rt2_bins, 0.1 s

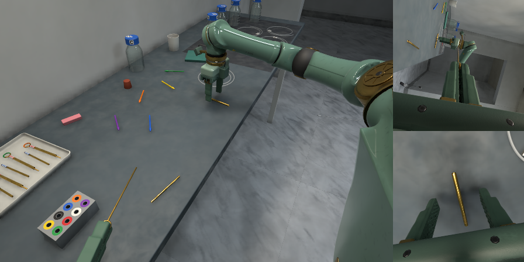R 515 -506 31, 0 0 -100, -37 -93 0, 60. L 597 95 129, 8 -100 -1, 1 -1 100, 2. Camera 403 254 517, 17 -74 -66, -97 -23 0

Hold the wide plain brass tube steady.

0 128 128 128 127 129 129 116 128 128 128 128 128 128 255
